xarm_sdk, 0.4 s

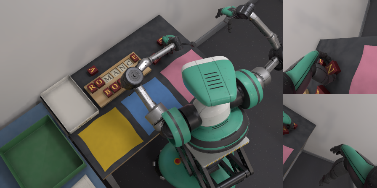R 495 -348 179, 0 0 -100, 100 0 0, 96, tips 15 -12 123, 21 106 124, 4 106 125, -13 107 122, -28 104 102. L 585 -59 27, 8 17 -98, -91 42 0, 39, tips 15 -20 124, 23 -74 126, 6 -74 125, -10 -40 59, -21 -40 53. Base. Camera -265 517 1520, 40 -18 -90, -47 -88 -4
right.set_servo_cartesian([495.4, -348.3, 179.5, -180.0, 0.0, 90.0])
right.set_gripper_position(850)
right.move_thumb(14.9, -12.0, 123.1)
right.move_index(21.1, 105.6, 124.2)
right.move_middle(3.9, 106.3, 125.3)
right.move_ring(-12.6, 106.7, 121.6)
right.move_little(-28.2, 104.4, 102.2)
left.set_servo_cartesian([585.4, -59.3, 26.8, 179.9, 10.7, -114.7])
left.set_gripper_position(346)
left.move_thumb(15.3, -20.3, 124.5)
left.move_index(23.4, -74.4, 125.6)
left.move_middle(6.3, -74.2, 124.9)
left.move_ring(-9.8, -40.2, 58.6)
left.move_little(-21.2, -40.3, 52.9)
base.move(0.0, 0.0, 0.0)

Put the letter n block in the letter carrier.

right.set_servo_cartesian([495.3, -348.2, 179.5, -180.0, 0.0, 90.0])
left.set_servo_cartesian([585.3, -55.0, 53.2, 179.9, 10.7, -114.9])
left.set_gripper_position(217)
left.move_thumb(16.3, -37.3, 121.2)
left.move_index(22.6, -65.8, 124.3)
left.move_middle(6.5, -65.8, 123.0)
left.move_ring(-10.0, -41.1, 56.2)
left.move_little(-21.4, -41.5, 50.7)
